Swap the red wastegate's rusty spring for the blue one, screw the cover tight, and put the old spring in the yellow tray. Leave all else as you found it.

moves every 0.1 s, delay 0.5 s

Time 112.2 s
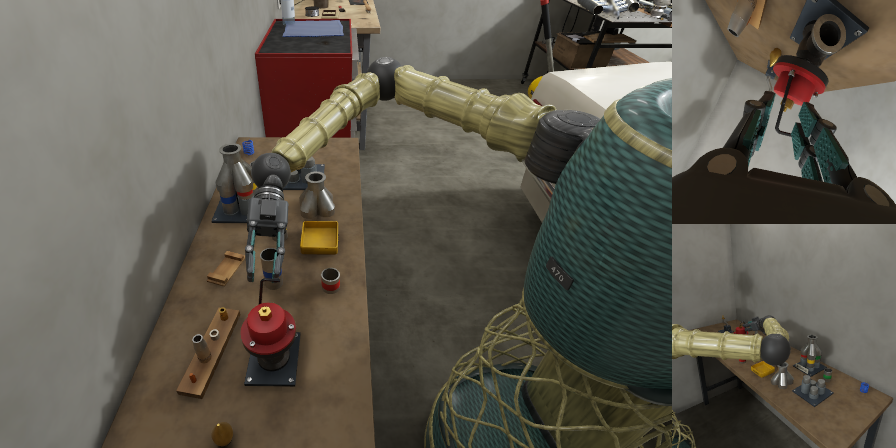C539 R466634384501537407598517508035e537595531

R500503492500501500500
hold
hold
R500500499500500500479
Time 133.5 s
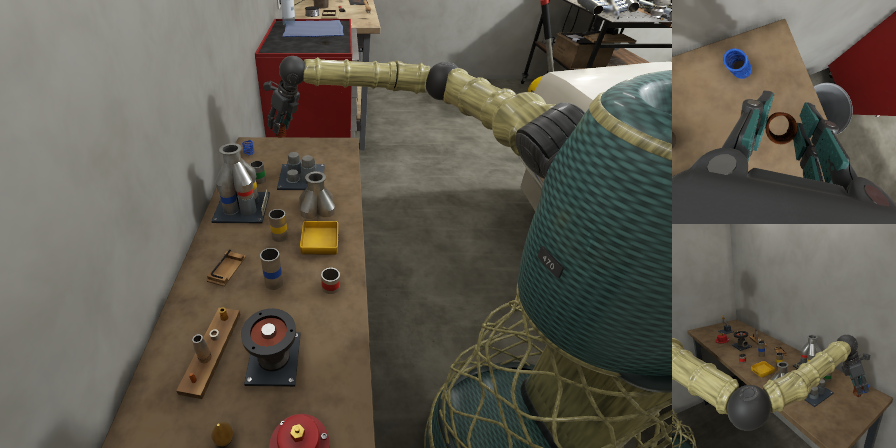C539 R450657581468591527565500576038e590605557

hold
hold
hold
hold
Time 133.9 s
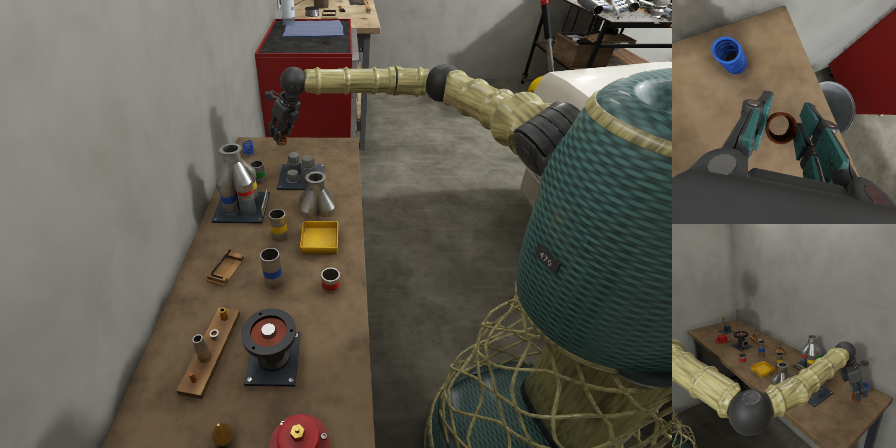C539 R450661580468591528566500575038e591605558

hold
hold
R501503496
R502504495
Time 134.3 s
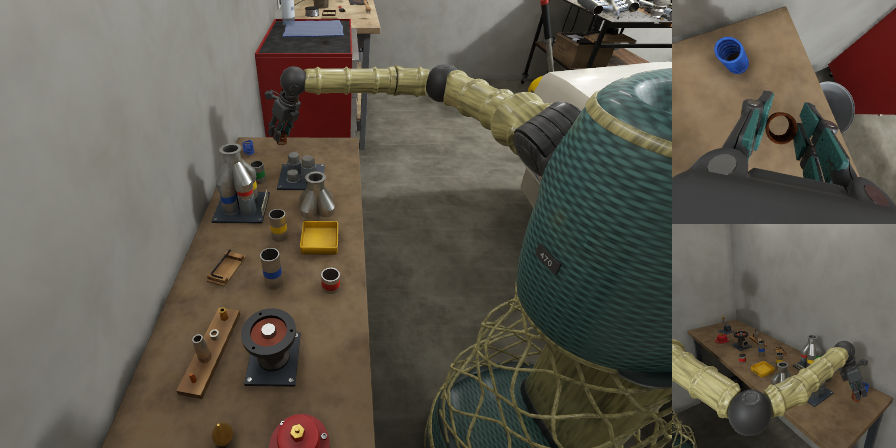C539 R450660580468591528566500575038e591605557

R502505494
hold
hold
hold
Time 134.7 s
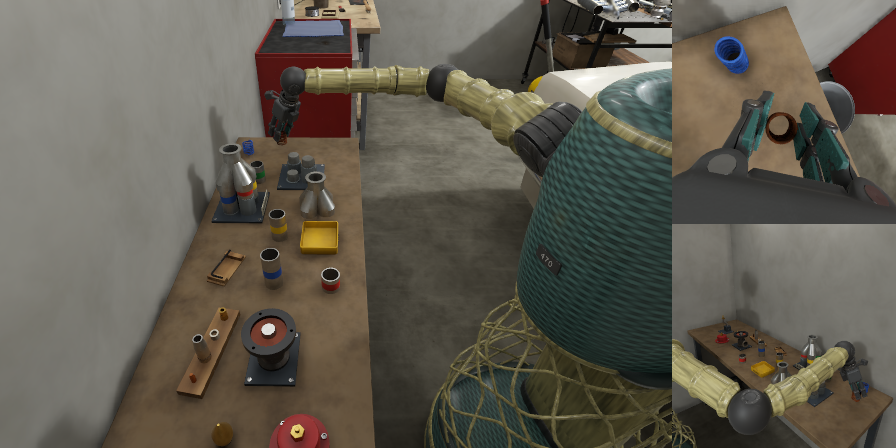C539 R450661580468591528566500575038e591605557

R501504496
R501507496
R501510496
R501511496
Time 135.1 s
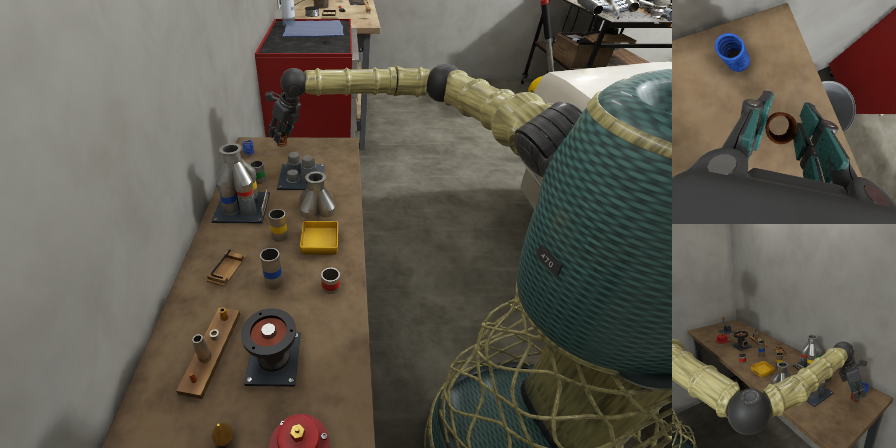C539 R451661579468591528566500575038e591606557

R501510497
R501508497
R501506496
R502505496
hold
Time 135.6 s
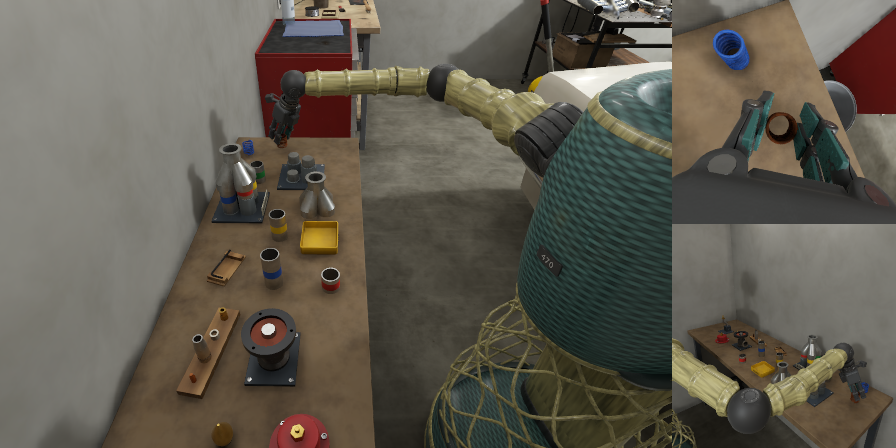C539 R451664579468591528566500575038e591605557

hold
hold
R501503496499500499500
R501504496499500499515
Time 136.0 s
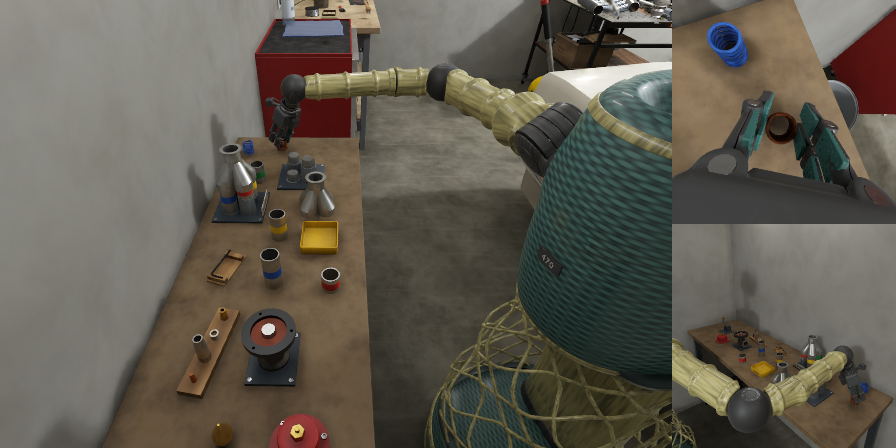C539 R450667579468591528566500575038e590605557

hold
hold
hold
R502501496499499500507
R502494496
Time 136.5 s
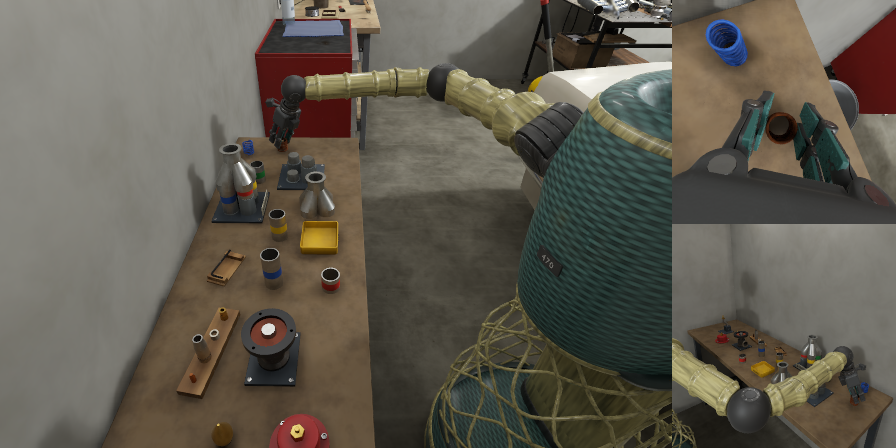C539 R451667579469591528566500575038e590605557

R500485497
R493480495500499500500
R485481493501498500504
R470485492502496501500
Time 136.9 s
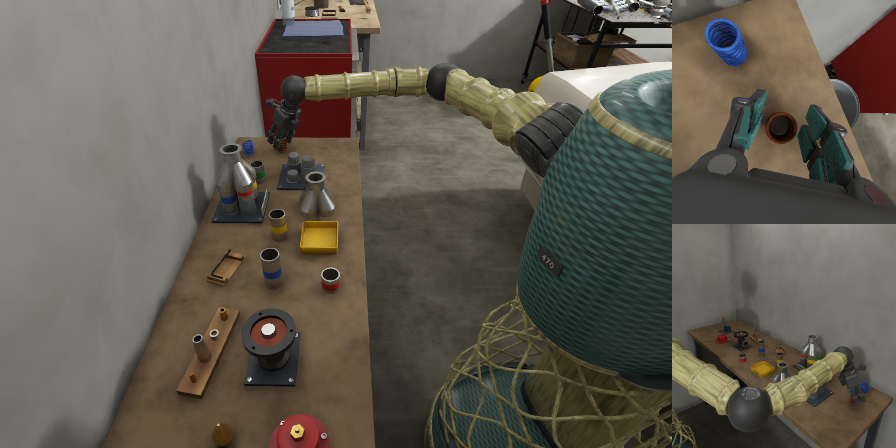C539 R450667579469591528566500575056e590605557

R457490490502494502500
R452493489502493502500
R454496489502493502500
R465499490501495502500
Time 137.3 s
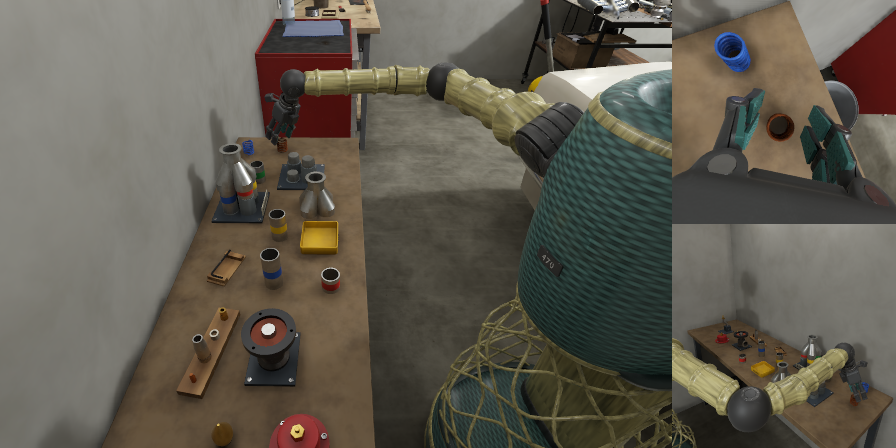C539 R448661579468591527565501576063e587601557

R477503492500498502503
R489505495
R497504497
R501503497
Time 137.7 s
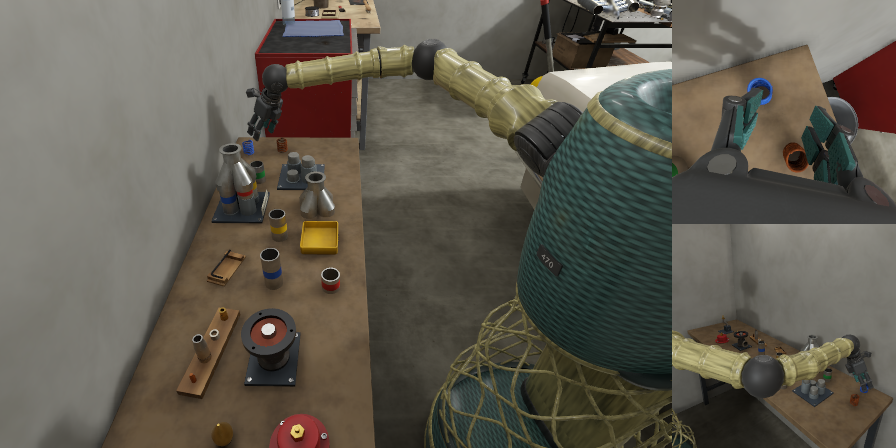C539 R432657577464589527560500580064e574583552

hold
hold
hold
R503513499500499499489
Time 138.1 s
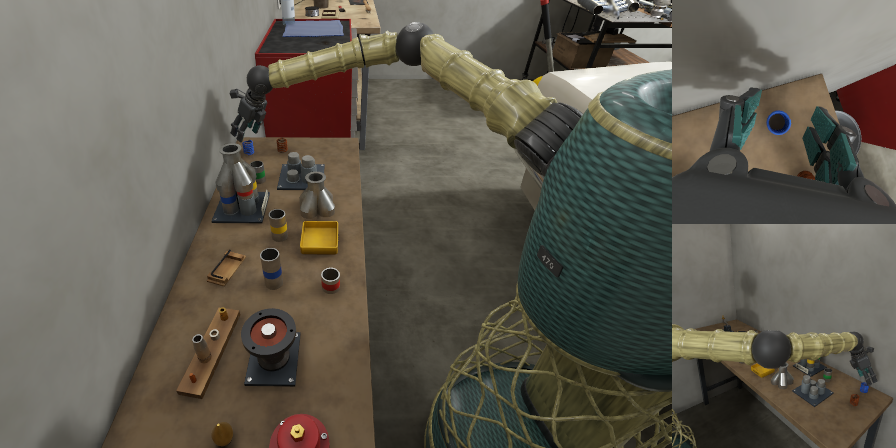C539 R420656575460588527557500582067e561573545

R502524499500499499487
R502526498
R502521497
R504512497
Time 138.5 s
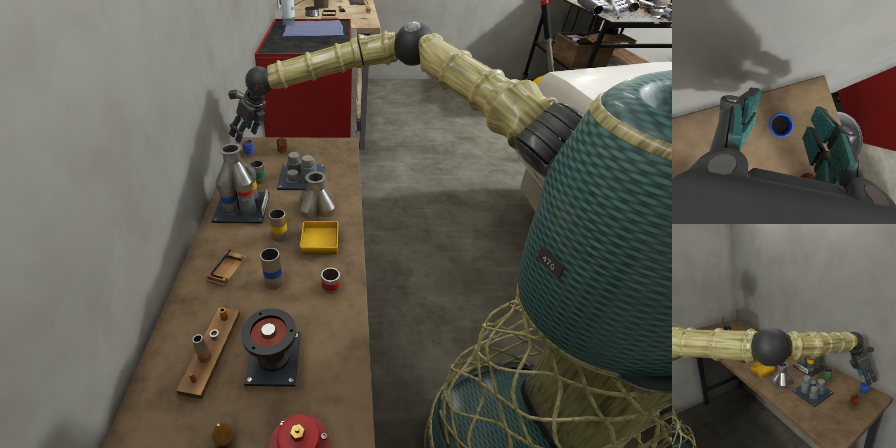C539 R419657575460588527557501582067e561573545

hold
hold
R503500497500500500466
hold
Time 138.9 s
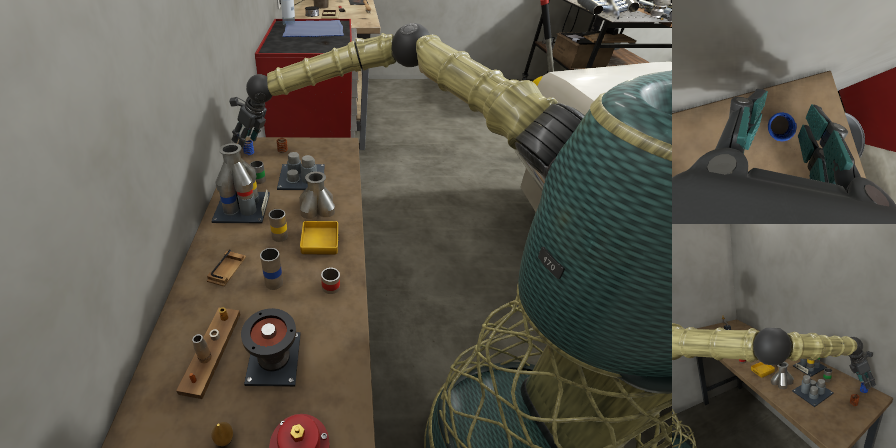C539 R419665575460588527556500583054e558574543

hold
hold
hold
hold
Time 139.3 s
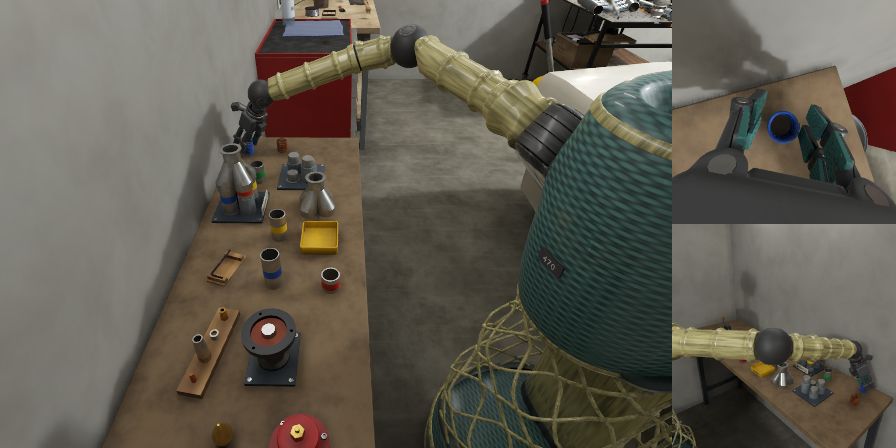C539 R420667575460588527556500583054e558575544

R503497497
R503494497
R503490497
R502484497
R502472497500499499500e495504498
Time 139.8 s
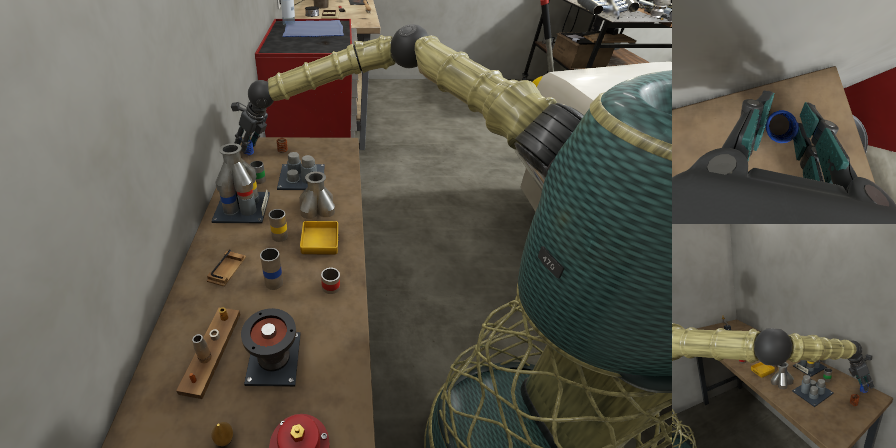C539 R420667575460588527556500583038e558575544

R503461496500498499500e499503500
R507453491500497499500e505500502
R512451483500496499500e509501505
R519459470500495499500e518510510
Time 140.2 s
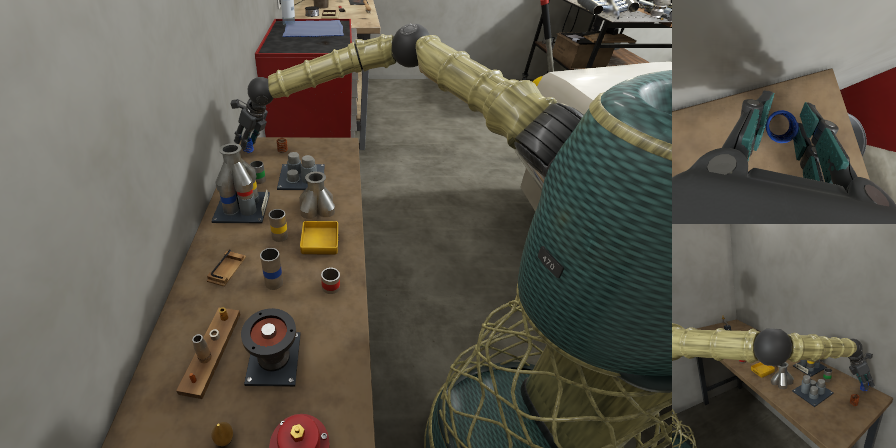C539 R419663575460588527556500583038e559574544

R525472459500495500500
R529487452500494500500
R530496449499494499500
R530500448499493498500
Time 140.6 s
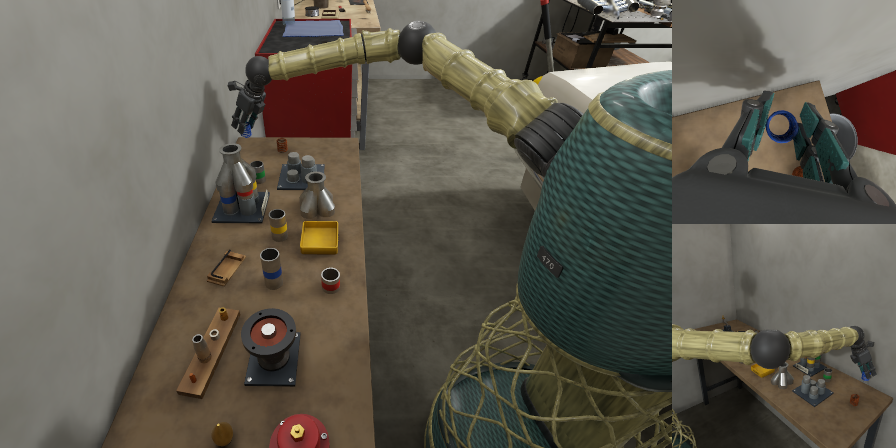C539 R421643572459588525552500585038e566573547

R530502448499493498500
R530502448499492499500
R530502448499492499500
R530501449500492499500e514527504
